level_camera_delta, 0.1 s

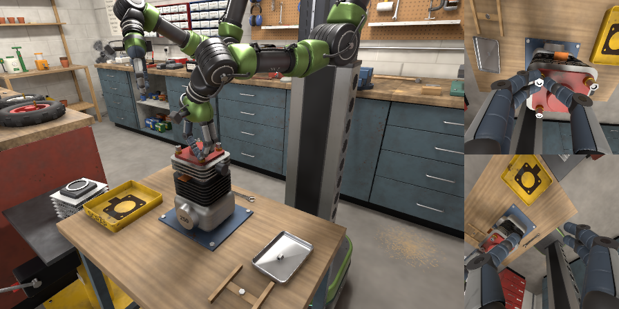R -282 164 833, 0 100 0, -28 0 96, 70, tips 0 -45 145, 12 43 147, -12 43 146. L -93 295 625, 0 100 -2, -80 1 61, 1, tips 0 10 145, 12 -9 146, -12 -7 146. Base. Camera 549, -2 44 90, 100 4 0

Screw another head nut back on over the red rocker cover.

R500500500500500500501t500500500i500500500m500500500 L501499501500574502499t500488495i500509496m500508497 B500500500
